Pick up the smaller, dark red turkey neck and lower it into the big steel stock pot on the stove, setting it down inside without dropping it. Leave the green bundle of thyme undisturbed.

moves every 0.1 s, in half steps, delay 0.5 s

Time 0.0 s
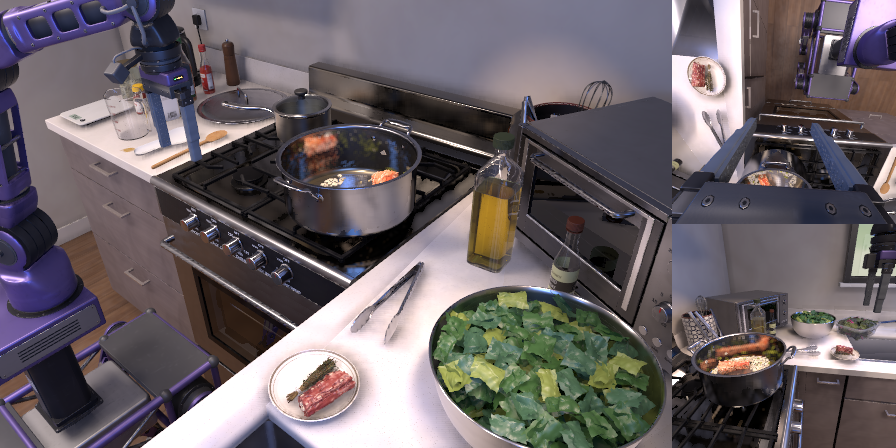C534 R430607470500600500426500567080e347570485

hold
R504502498500508500500
R509508491502518502500
R517512484502530504500
R522516478504542504500
R526520475504552504500
R527522473505558506500
R531522473505560506500
R531524471505560506500
R531524471504560504500
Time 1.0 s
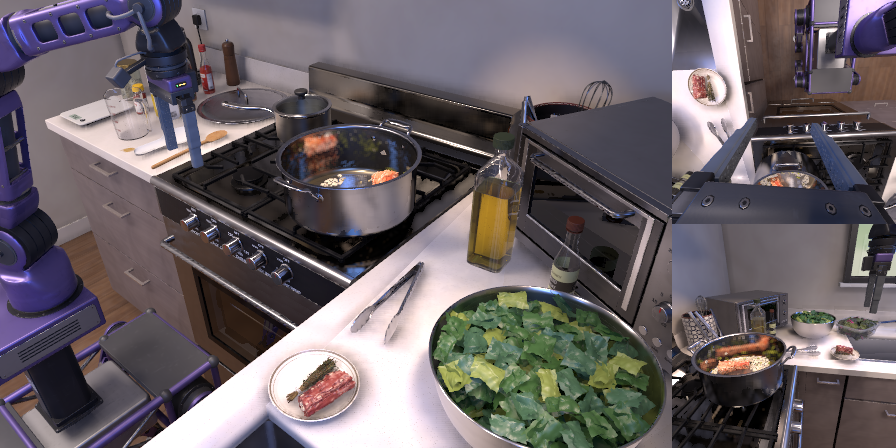C534 R433609467498600502442498581080e351571484

R531524471504560504500
R531524471504560504500
R533524471506560503500
R531524471506560503500
R531524469506562503500
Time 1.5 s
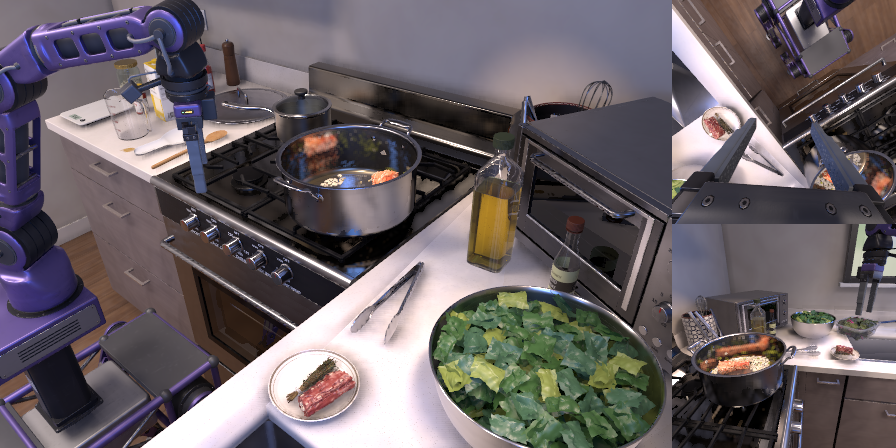C534 R441615459496600508494492600080e362574480

R533524471504562504500
R533526471504560504500
R535526470506560503500
R533526471506560501500
R533526469504560502500
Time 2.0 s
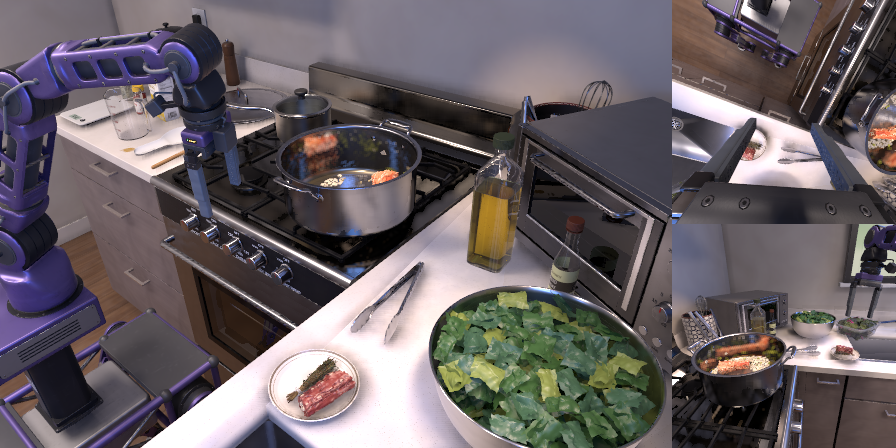C534 R450622451499599515550488586080e371579475

R533528469504560502500
R535528466506560499500
R535528466506562499500
R535528466504562500500
R535532468504560498500
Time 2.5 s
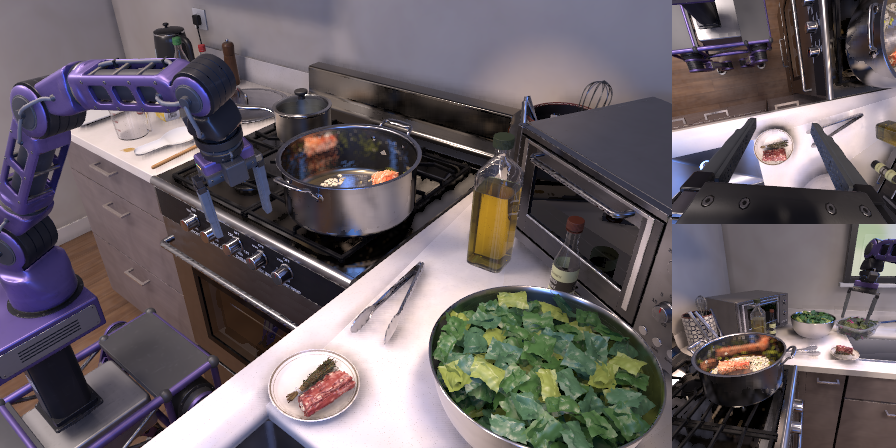C534 R459629443506598518589486544080e379584471

R533530467504560496500
R535532464504560496500
R537534464504560496500
R535536464504560496500
R536540462504562496500
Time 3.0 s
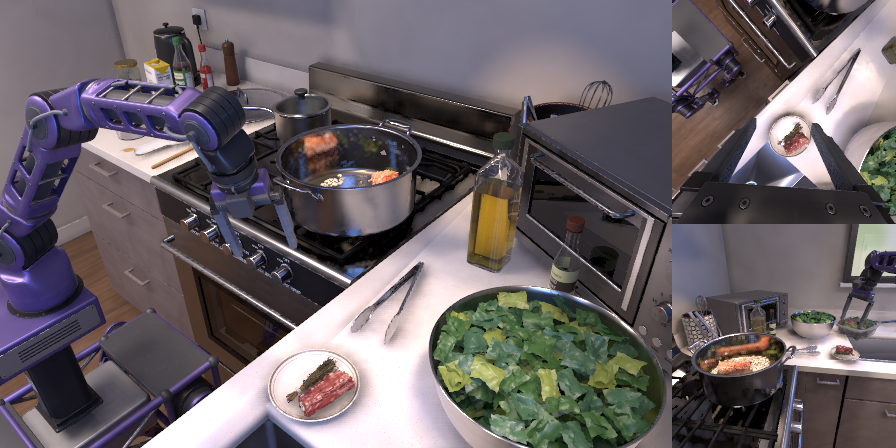C534 R469637434517597516598485487080e384588469

R538544462502562496500
R540550460502560496500
R542556460502558496500
R540564460502552496500
R537566468502540498500
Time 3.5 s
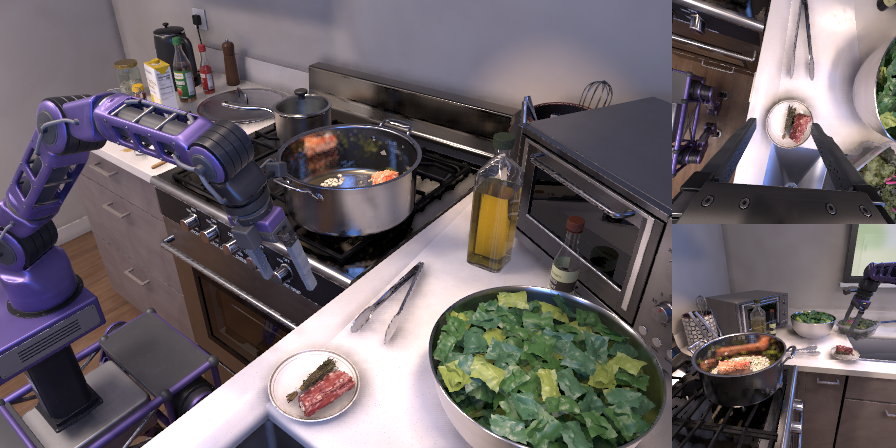C534 R478647424528596507574483435080e388592469

R530556477502524498500
R522544484500512498500
R511524491
hold
R500502500
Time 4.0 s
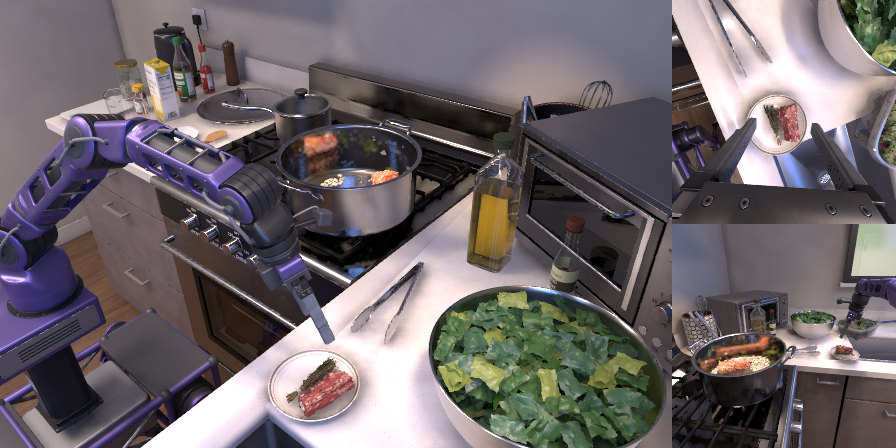C534 R489662414531595494534483408080e398601468

hold
hold
hold
hold
hold
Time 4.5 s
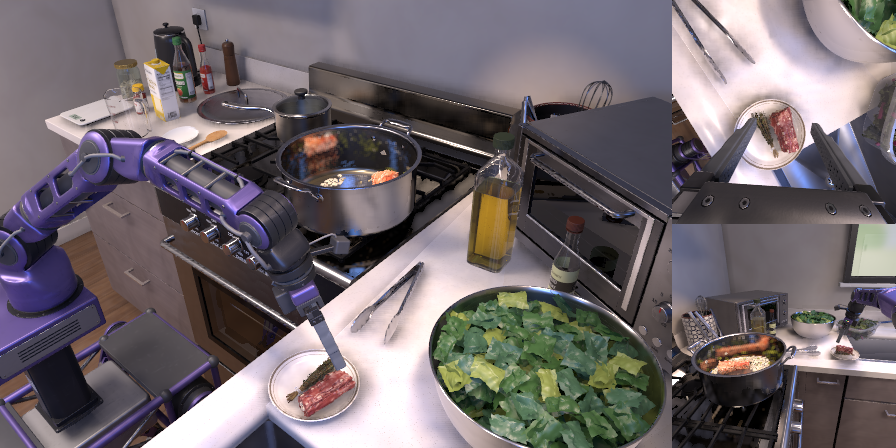C534 R492669411531595492529482406080e400605467

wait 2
R510508499500502500476
R522520500
R530530499502502500500
R532530497502502500500
R530534495500504500500
R524538496
R514536497
R506532495
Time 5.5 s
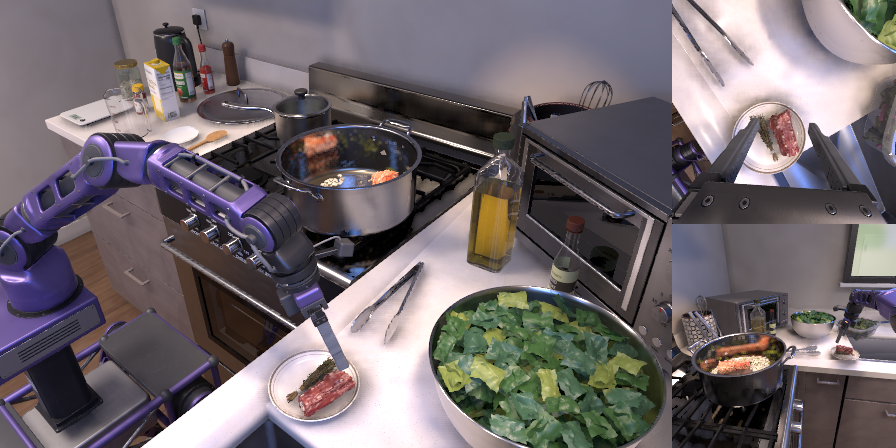C534 R495672412531595492528483406058e403610465

R496524496
R487520495
R484514500
R484510504
R484506506
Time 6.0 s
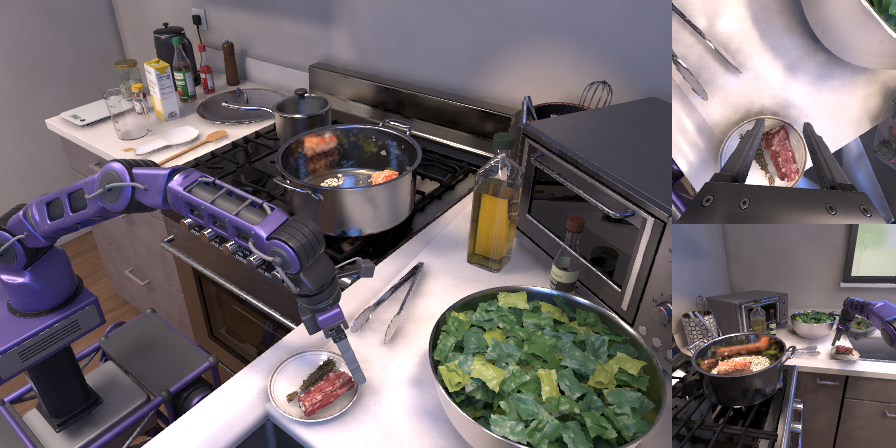C534 R501681411531595491526483405056e407619463

R484504504
R484504500
R485504493500500500497
R491504495
hold
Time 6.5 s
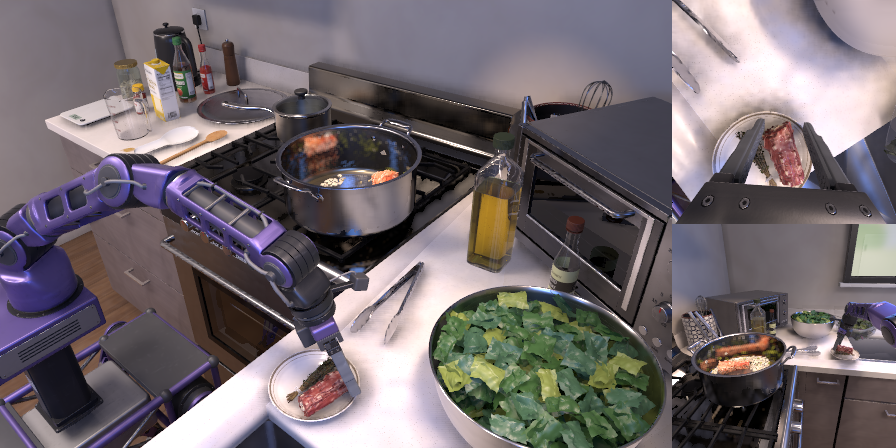C534 R498685410531595491526483405056e406614465

R500502500
hold
hold
R500502500500500500460
R500502500500500500460
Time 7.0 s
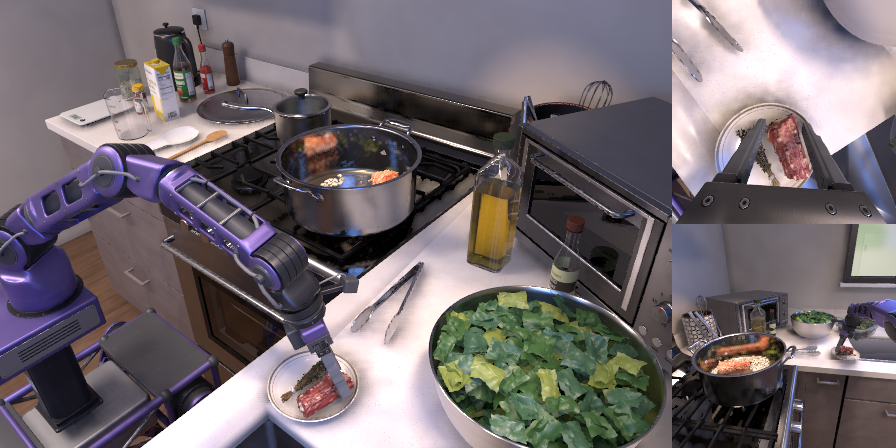C534 R494686410531595491526483405053e404612466

R500502500500500500460
R500500498500500500490
R500500498500500500490
R500500500500500500490
R500500500500500500490
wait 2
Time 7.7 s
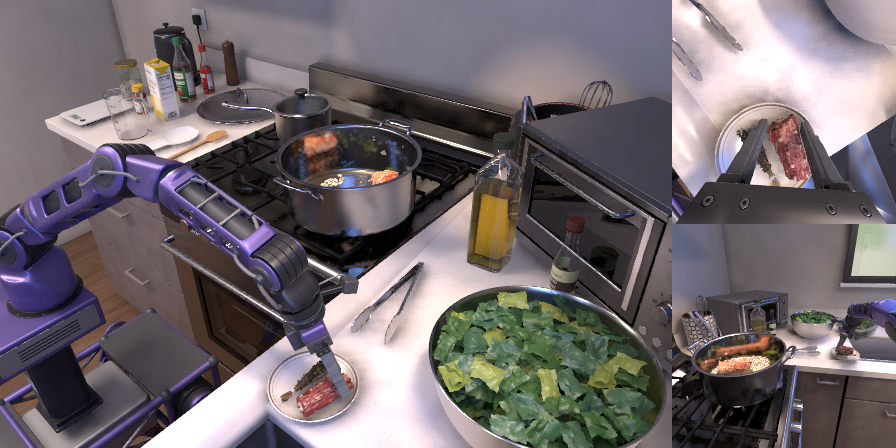C534 R494686410531595492526483405047e404612466

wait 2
R500492500
R500482500
R500468500
R500460500
R500458500
R500462498
R500476500
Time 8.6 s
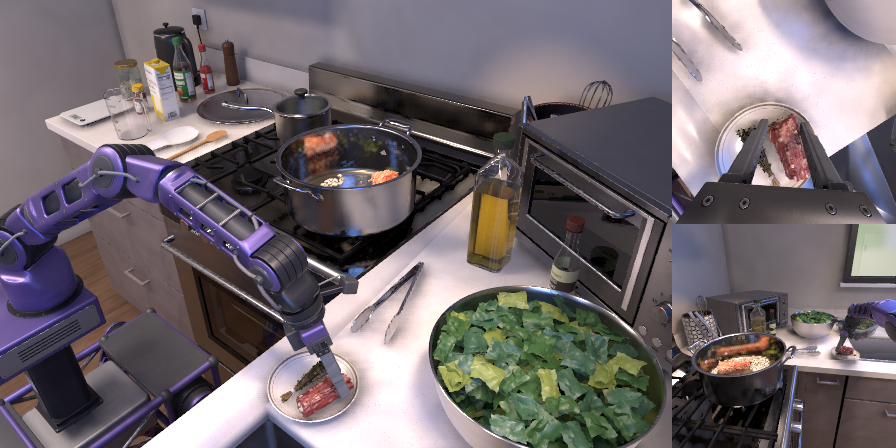C534 R494686410531595492526483405046e404611466

R500490500
hold
R500500500498500500500
hold
hold
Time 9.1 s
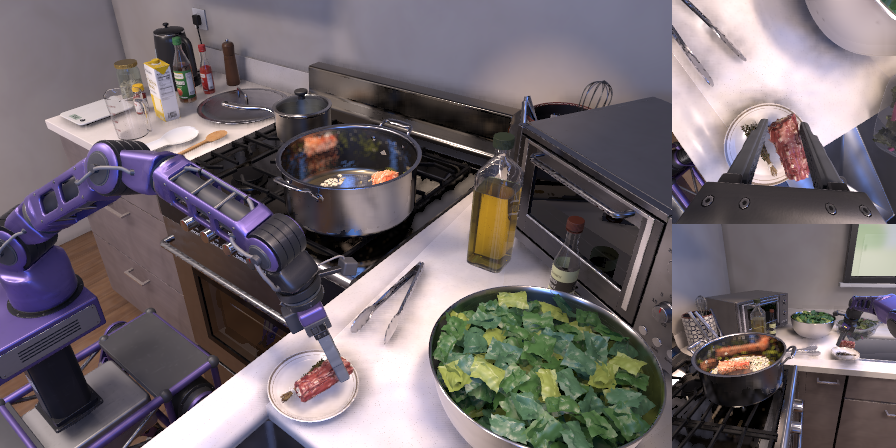C534 R494676410531595492526483405046e403610465

R496482517502498500500
R493466535502496502500
R493450553502494502500
R492446565502494502500
R490436577504492502500
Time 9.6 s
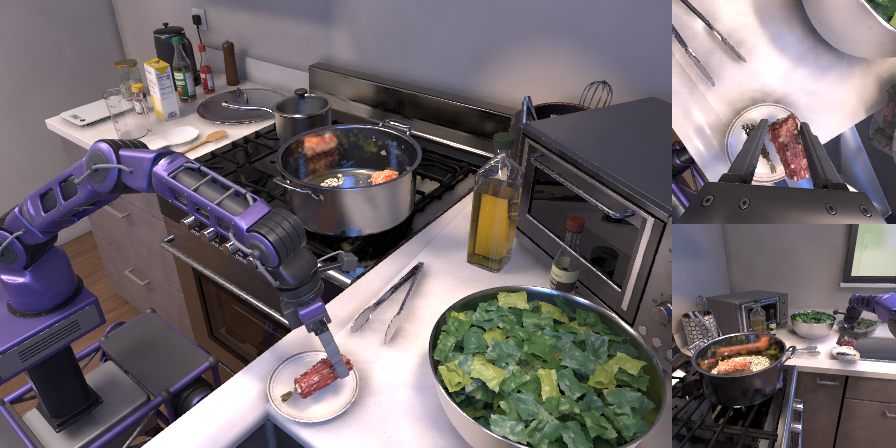C534 R495675410531595491526483405046e403610466

R488436586504492504500
R489440588504492504500
R489440592504490504500
R491442593506490501500
R491448595506490501500
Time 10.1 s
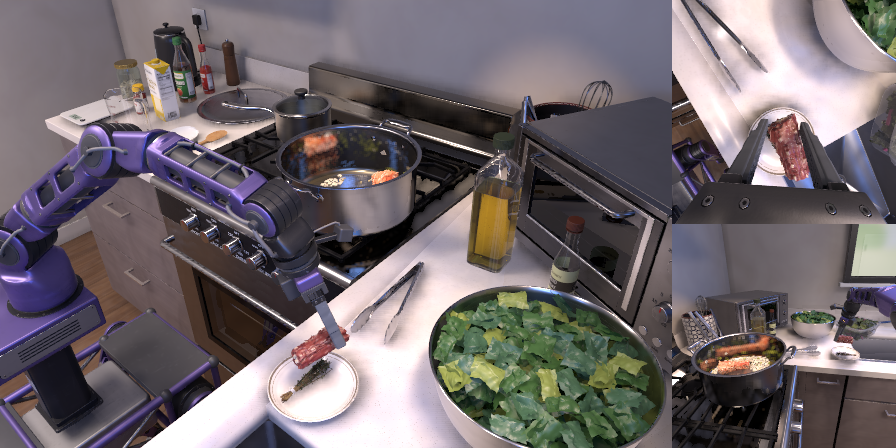C534 R493664423531595495530485406046e398600474

R492452597504492504500
R492456599504492504500
R492462601504490502500
R492464601504490502500
R494468603504490504500
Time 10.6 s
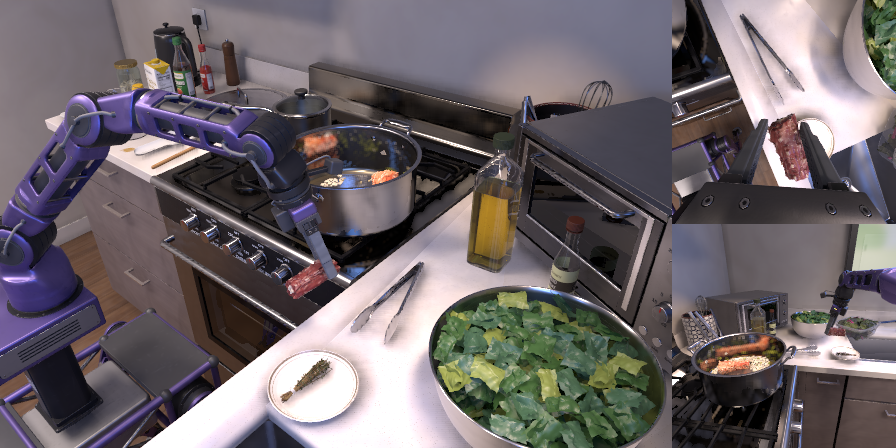C534 R490648447529596502539490408046e391592484

R494474605506490503500
R494480605506490501500
R495482607504490502500
R497486607504492502500
R497492609506492503500
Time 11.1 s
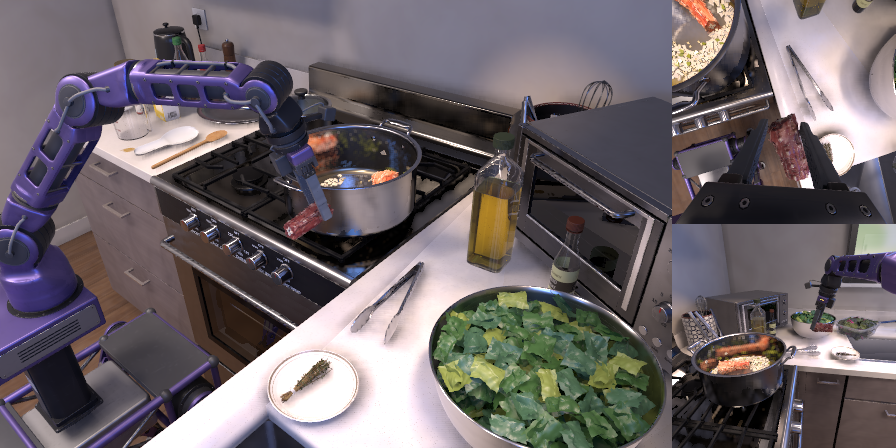C534 R488637475527596508546494412046e386587493

R497496609506492503500
R499502607504490502500
R498506605504490502500
R498508601504492502500
R499508587504494502500
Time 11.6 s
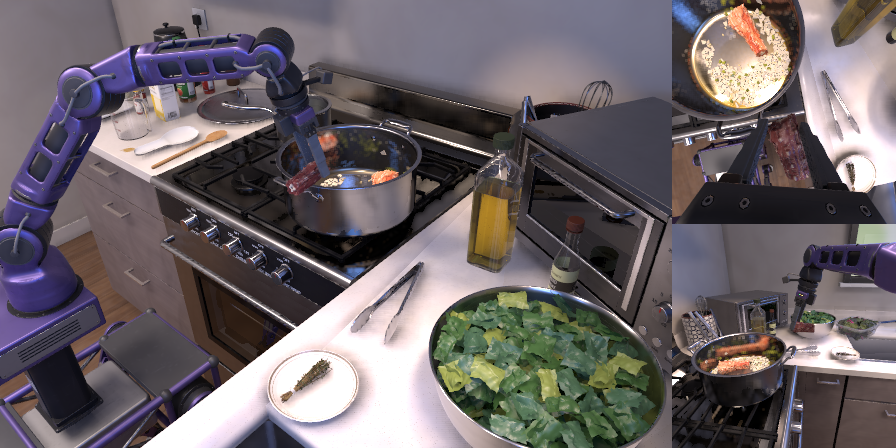C534 R486632504524596514554499416046e385587502

R499508572504494502500
R501508550
R500506536502498500500
R500502518502498500500
hold
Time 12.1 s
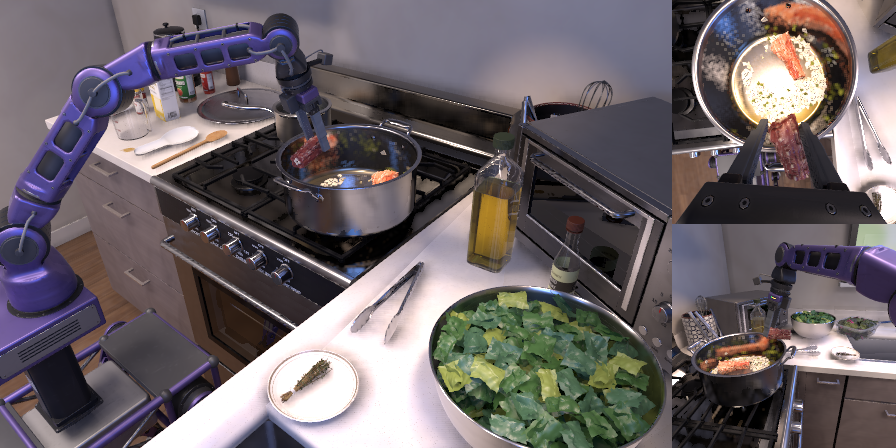C534 R485634533520596520561504421046e387591510

hold
hold
R507514509
R516532519500500498500
R525548530502498498500
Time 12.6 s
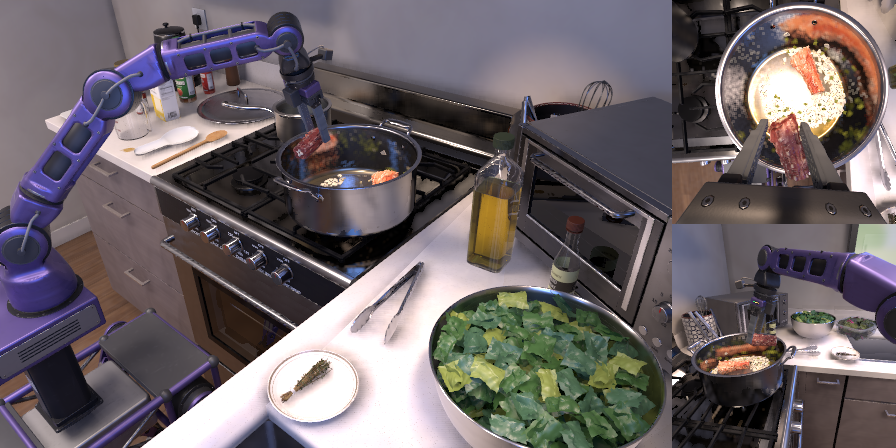C534 R485635543519595523563506422046e389594513

R529554533502498496500
R534564539502498496500
R534568543504498496500
R536570543504498496500
R536570541504498496500
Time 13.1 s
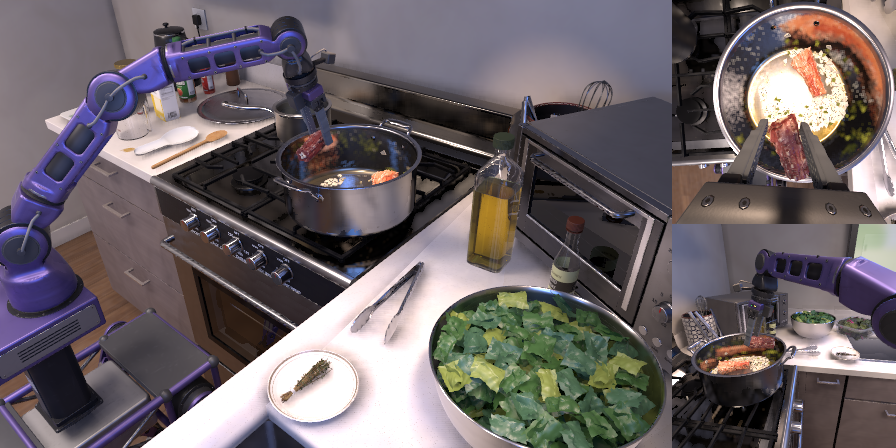C534 R487640546520595523563506423046e391596515

R534568539
R531566533502498498500
R525556528502498496500
R520546520
R513534513
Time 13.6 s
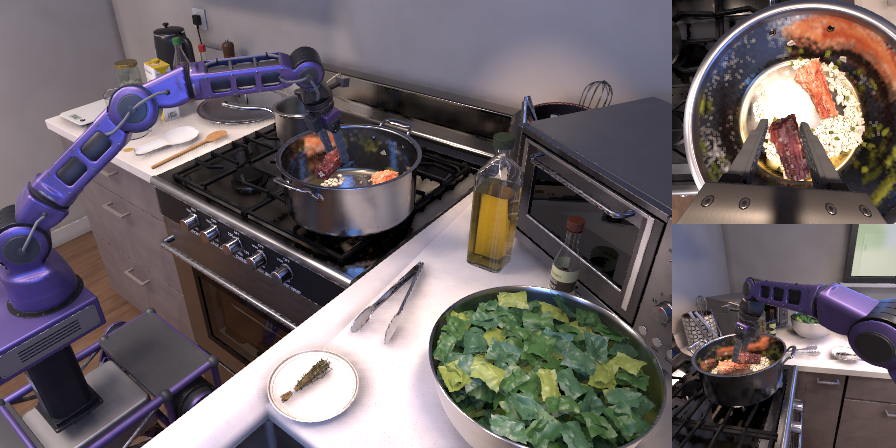C534 R497658557522594526565505424046e398607519

R509530507
R505522506
R504522504
R504514502
R502504500
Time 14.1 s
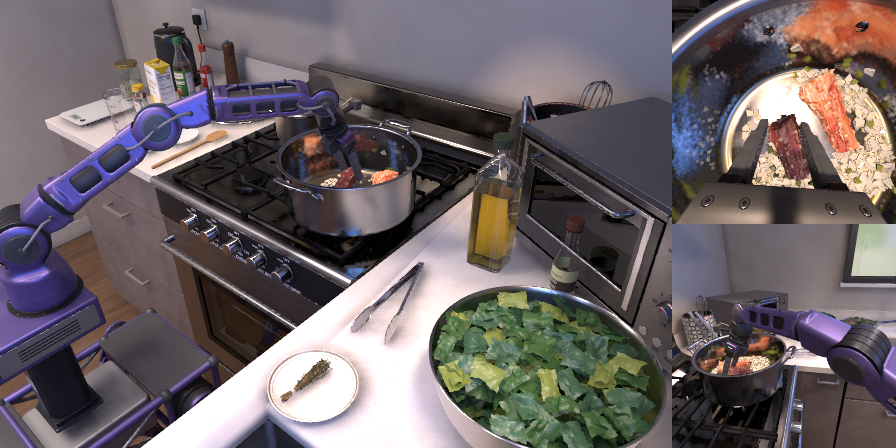C534 R504674565524593527566504425046e404618522

hold
hold
R500502498500500500520
hold
R500502500
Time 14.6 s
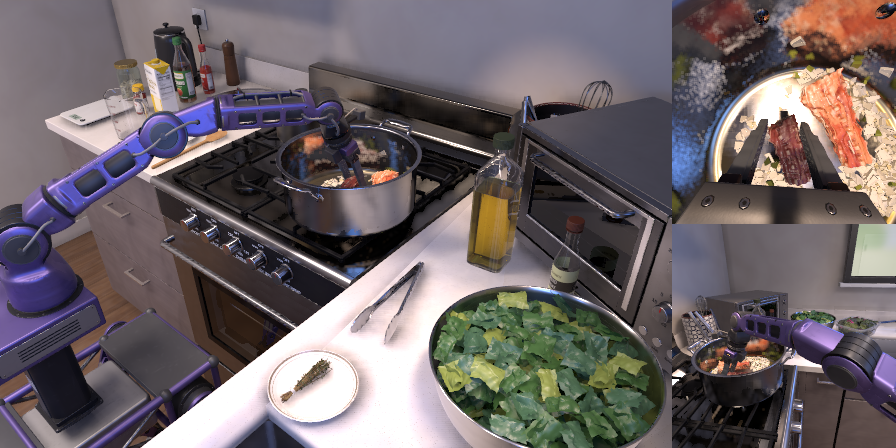C534 R505679566524593527566505425046e405621523

hold
hold
hold
R496482498
R489462495
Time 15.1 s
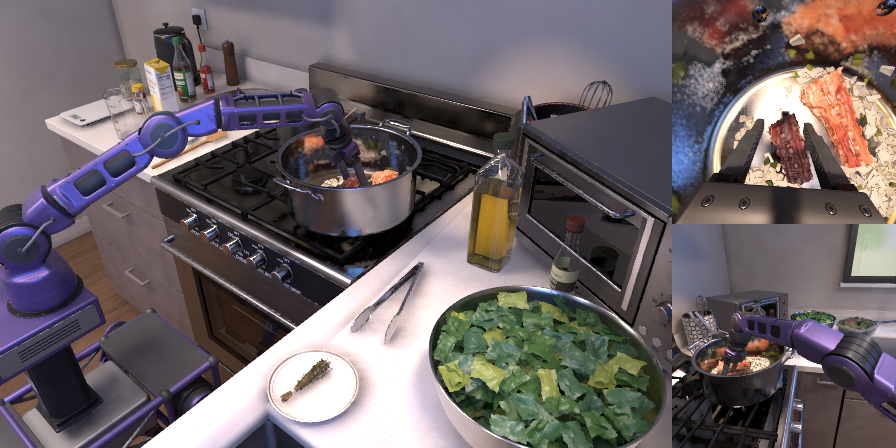C534 R505679566524593528566505425066e405620522

R479440490
R470428483
R459416476502500498500
R455410470
R451408469
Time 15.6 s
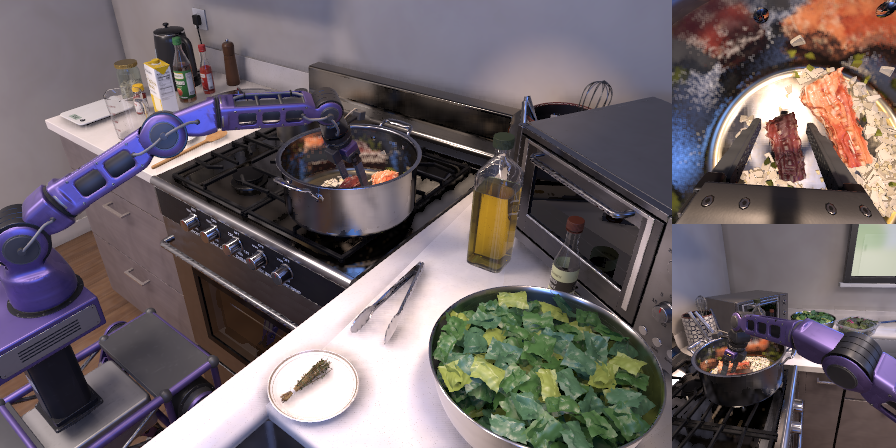C534 R504676566524593528566505425066e404618522

R451410469500500500500
R450410467
R452410467500500498500
R455416468
R457424472
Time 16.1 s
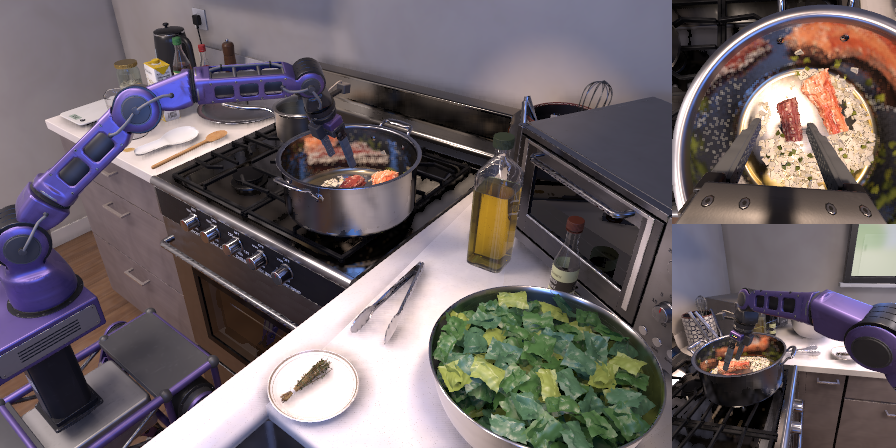C534 R495655559526592529566505425066e392599519

R468440479502500500500
R476456484
R487476491
hold
hold
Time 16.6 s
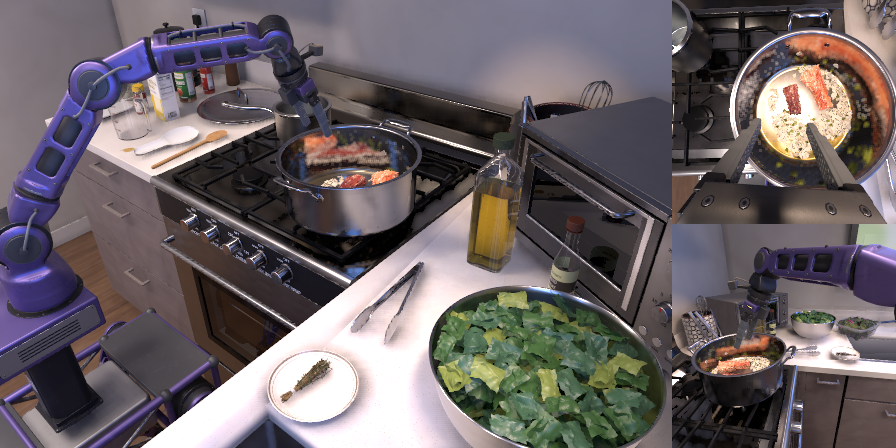C534 R482631550527592529566504425066e379586513

hold
hold
hold
hold
hold
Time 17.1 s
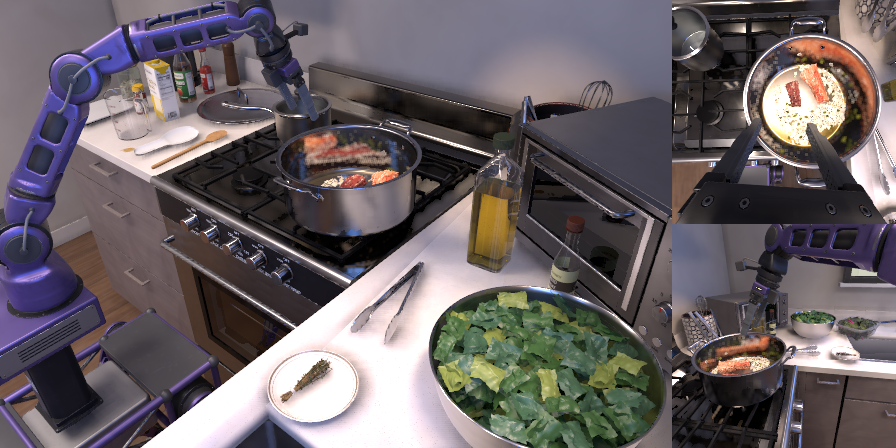C534 R477623548527592530566505425066e376584511

hold
hold
hold
hold
hold
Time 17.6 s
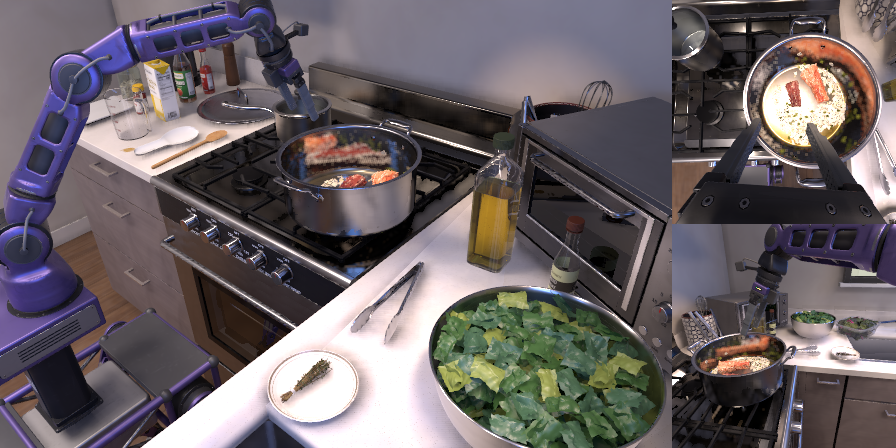C534 R477623548527592530566505425066e376584511

hold
hold
hold
hold
hold
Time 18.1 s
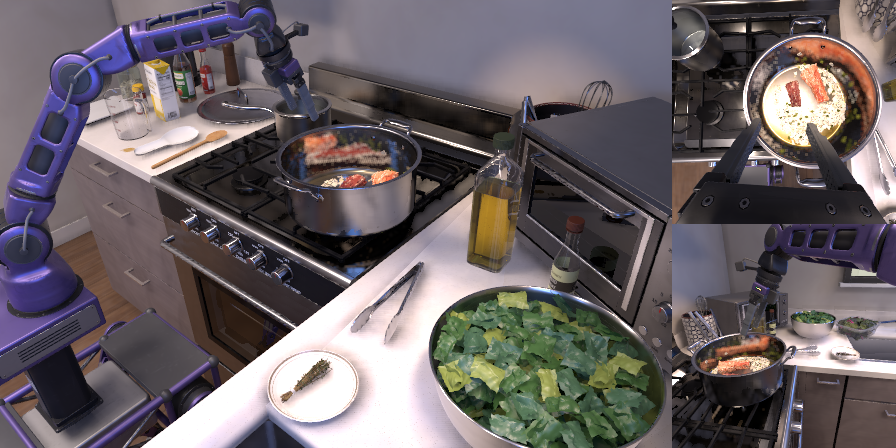C534 R477623548527592530566505425066e376584511

done
